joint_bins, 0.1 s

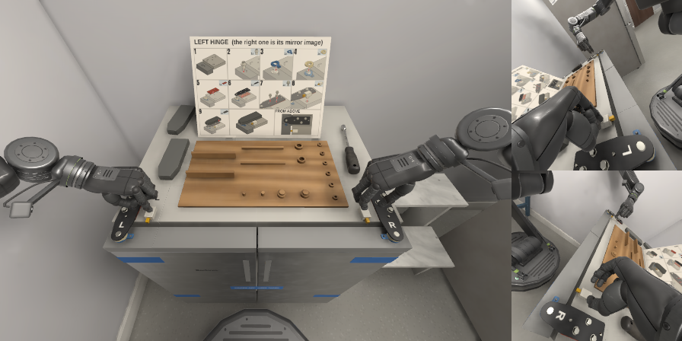R joints 77 75 -69 111 118 -73 -57, 379 -271 59, -2 1 -100, 1 100 1, 25, tips 15 26 124, 24 67 125, 6 66 125, -10 40 66, -21 39 59. L joints 84 78 -90 105 138 -59 -75, 385 262 27, -3 -28 -96, -11 95 -28, 0, tips 21 -44 80, 17 -47 124, 6 -43 75, -10 -40 66, -22 -38 60. Torso joints 224. Base. Head 0 43. Camera 124 -2 468, 66 0 -76, 0 -100 0

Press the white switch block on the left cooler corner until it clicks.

128 128 128 128 128 128 128 67 128 128 128 128 128 128 128 128 128 128 128 128 128 128 128 128 128 128 128 128 128 128 0 128 128 128 128 128 128 128 128 128 128 128 128 128 128 128 128 128 128 128 128 128
